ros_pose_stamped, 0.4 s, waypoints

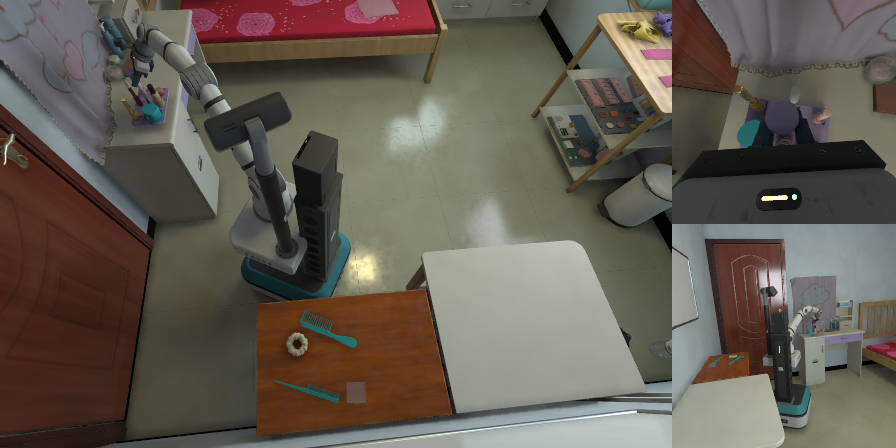R 773 -207 157, 47 40 -79, 66 -75 2, 26. Base. Camera -419 558 1194, 15 -42 -90, -92 -38 2
pose: {position: {x: 0.7734, y: -0.2066, z: 0.1574}, orientation: {x: -0.884, y: -0.337, z: -0.307, w: 0.108}}
gripper: {position: 0.0255}
base: {forward: 0.0000, left: 0.0000, turn_left: 0.000}

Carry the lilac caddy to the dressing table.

pose: {position: {x: 0.7725, y: -0.2073, z: 0.1570}, orientation: {x: -0.884, y: -0.335, z: -0.306, w: 0.108}}
gripper: {position: 0.0170}
base: {forward: -0.0002, left: 0.0000, turn_left: 0.000}
